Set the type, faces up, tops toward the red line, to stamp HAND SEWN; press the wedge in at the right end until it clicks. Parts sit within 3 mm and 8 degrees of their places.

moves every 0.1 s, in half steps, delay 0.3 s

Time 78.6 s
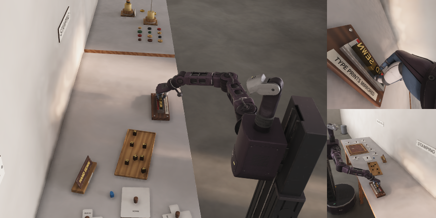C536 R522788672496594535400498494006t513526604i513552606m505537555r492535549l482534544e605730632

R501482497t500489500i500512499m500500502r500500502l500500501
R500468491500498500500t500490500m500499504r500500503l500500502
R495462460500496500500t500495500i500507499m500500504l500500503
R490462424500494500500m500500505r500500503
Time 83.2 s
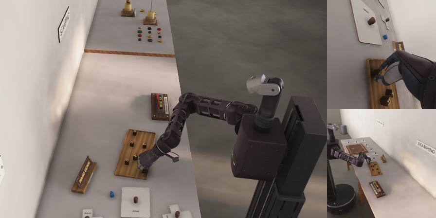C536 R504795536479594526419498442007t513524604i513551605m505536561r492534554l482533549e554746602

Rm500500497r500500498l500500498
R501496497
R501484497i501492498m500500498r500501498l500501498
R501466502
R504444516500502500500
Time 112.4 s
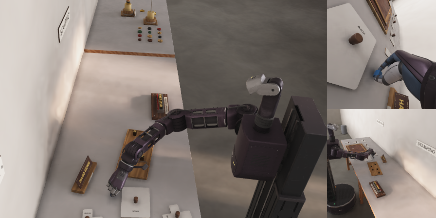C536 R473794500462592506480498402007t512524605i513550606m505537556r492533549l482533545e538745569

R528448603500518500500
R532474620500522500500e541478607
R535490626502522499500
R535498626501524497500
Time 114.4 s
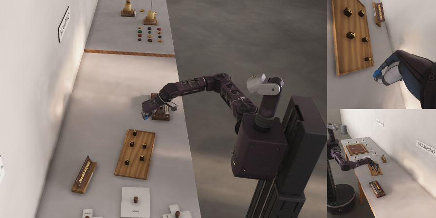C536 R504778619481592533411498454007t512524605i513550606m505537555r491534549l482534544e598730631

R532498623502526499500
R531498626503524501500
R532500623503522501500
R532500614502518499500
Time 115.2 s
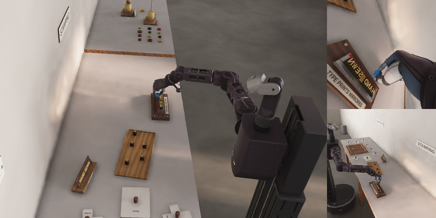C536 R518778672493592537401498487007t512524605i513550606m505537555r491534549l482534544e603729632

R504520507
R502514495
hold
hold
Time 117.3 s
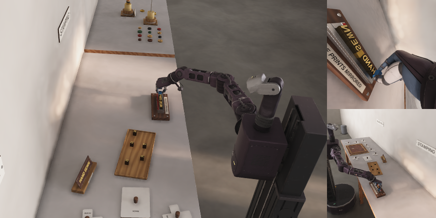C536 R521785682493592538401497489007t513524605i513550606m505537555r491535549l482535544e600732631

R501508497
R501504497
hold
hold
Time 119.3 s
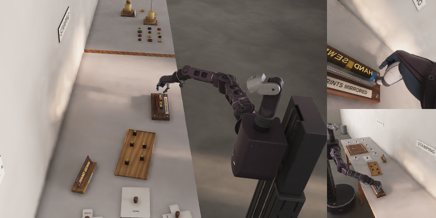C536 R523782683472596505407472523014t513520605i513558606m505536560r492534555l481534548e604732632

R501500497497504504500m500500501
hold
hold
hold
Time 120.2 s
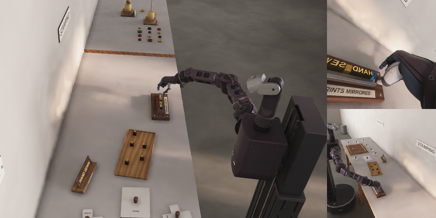C536 R523783683466594502411467531014t513520605i513558606m506536562r492534556l482533550e605732632

Rt523513498i500515500m499501512r500499504l500500501
Rt540529487i501542492m497525538r499506527l500499511
Rt540544473i506553481m496569537r495540545l493518534
Rt520551463i508543480m497586514r494578530l484553532
Rt497543467i507522485m501568491r495579504l483569511
Rt488528478i505508493m502532484l486553492
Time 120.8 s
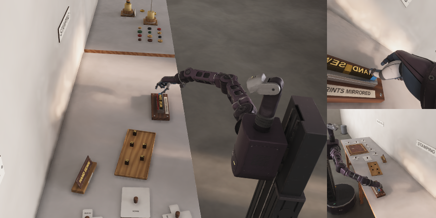C536 R523783683466594502411467531019t550544595i514594601m503556599r491538582l483532563e605732632

Rt490512491i501499501m502508494r500518488l496520490
Rt497496503i496482514m500484509r500497502l499504496
Rt496481511i493454522m500443513r502462514l502483509
Rt487469512i493434517m501418487r504426498l509454507
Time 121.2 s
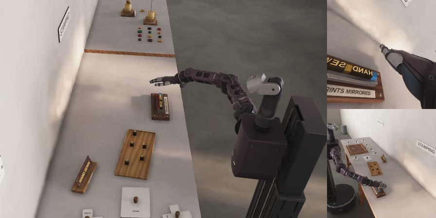C536 R523782683466594502411467531021t549587562i521616586m503624591r486616587l465598576e605732632

Rt476462504i497441506m502432465r506426467l516437483
Rt476467496i500464498m502465462r505454459l513451467
Rl509479467
Rt490489498i501495499r500498491
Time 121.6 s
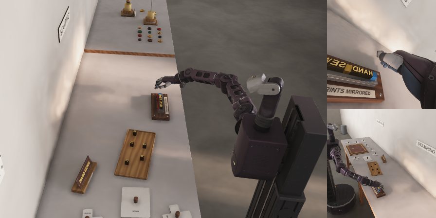C536 R523783683466594502411467531000t536560574i513556608m504545586r489547589l472554584e605732632

Rt495496498m500500495r500499495l501500495
R501504497r500500495
R498514496t499499498
R498522496i500499500l500500499
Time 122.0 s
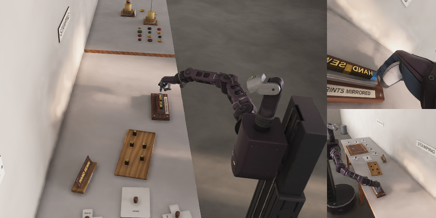C536 R523783683466594502411467531000t519538569i515542605m505537565r492533559l481533551e605732632

R498524496
R499522498
R501526497
R499532498
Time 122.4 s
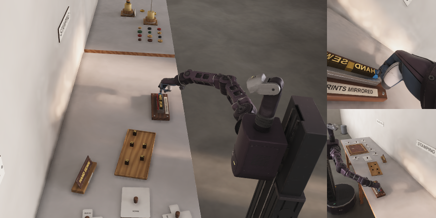C536 R523786683466594502411467531000t518537568i515540605m505537562r492534555l481532550e604734631

R497536499
R497536499
R496538500i499499500
R495540498
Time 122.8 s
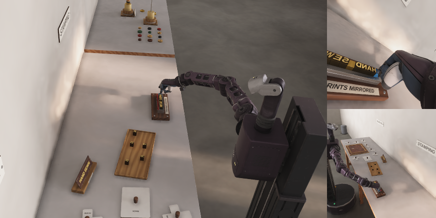C536 R524787683464593503412465531000t518537567i515542605m505537562r492534555l481532550e603736631

Ri499498499
R494542501i500496499
hold
Ri500496499
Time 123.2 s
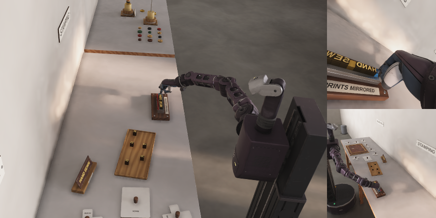C536 R524786683463593503412464532000t518537567i514543606m505537562r492534555l481532550e603736631

Ri501495498
hold
R496542500i500496499
hold
R497534499
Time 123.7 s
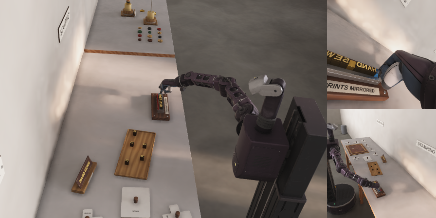C536 R524787683463593503412464532000t518537567i514542605m505537562r492534555l481532550e603736631

R496518500
R496486500
R497444499501498493500i500496498
R500400496507498487500i500497499
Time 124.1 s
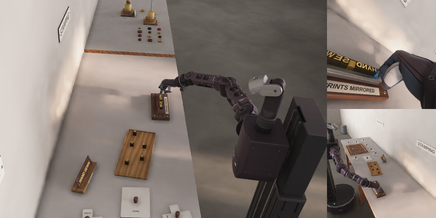C536 R524787683464593503412465531000t518537567i514542605m505537562r492534555l481532550e603736631

R508378494516498478500i500501500
R520382503521500471500i500501500
R537396519523502466500
R555422533523504466500i500501501
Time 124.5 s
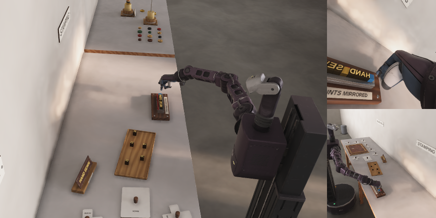C536 R523773683471596505409471529000t518537567i515537604m505537562r492534555l481532550e607728632

R569456539522506468500i500501500
R573484537519504475500
R564498532513504482500i499502501
R546500524510502488500i500501500
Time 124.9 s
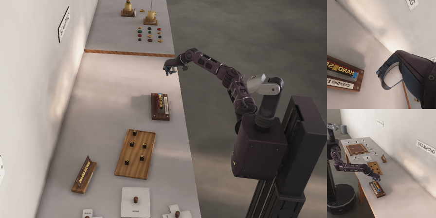C536 R533754689494598521405488527000t518537567i515538604m505537562r492534555l481532550e608725632

R530500514507502492500
R517500507i500501500
R507500501
hold
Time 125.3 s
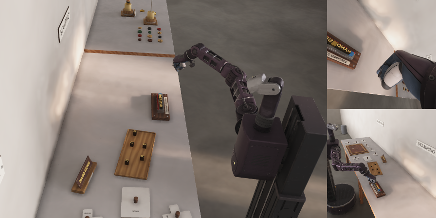C536 R546753696506595530404497529000t518537567i515539604m505537562r492534555l481532550e613723632

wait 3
Rt500500501m500500501
Rt499499513i499511503m500500508r500499503l500500501
Rt497486531i500530504m499508526r500499518l501498510
Rt495462535i502539502m498532539r498519541l500507531
Rt496457525i503536498m498545535r497547544l496533540
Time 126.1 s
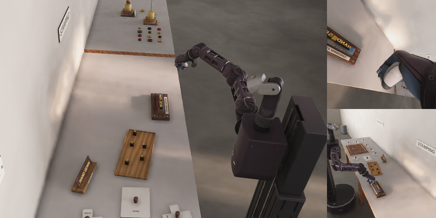C536 R547753696507595530404498529000t518537568i515540604m505537563r492534555l481532550e613723632

Rt497464508i504524496m499544519r497557529l494552528
Rt499481499i502512497m500526504r500538509l496549507
Rm500513499r501519498
Rr501507498l500512495
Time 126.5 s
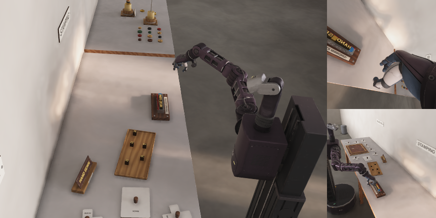C536 R547753696507595530404498529061t513502606i516581607m503570605r489559601l480547588e613723632

hold
hold
hold
hold
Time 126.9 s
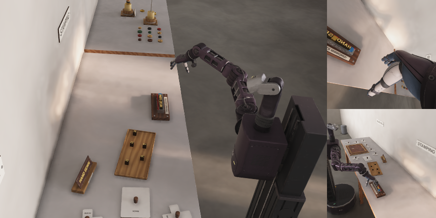C536 R547753696507595530404498529080t513490603i518589604m503589605r490589602l476586587e613723632

hold
hold
hold
hold
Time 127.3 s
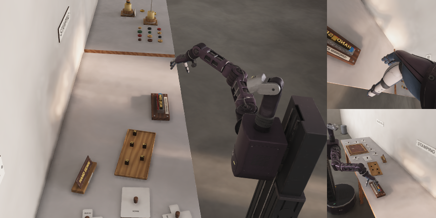C536 R547753696507595530404498529080t513490603i518589604m503589605r490590602l477587587e613723632

hold
hold
hold
hold
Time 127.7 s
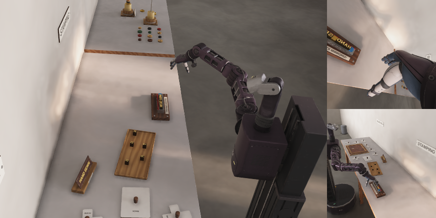C536 R547753696507595530404498529080t513490603i518589604m503589605r490590602l477587587e613723632

done
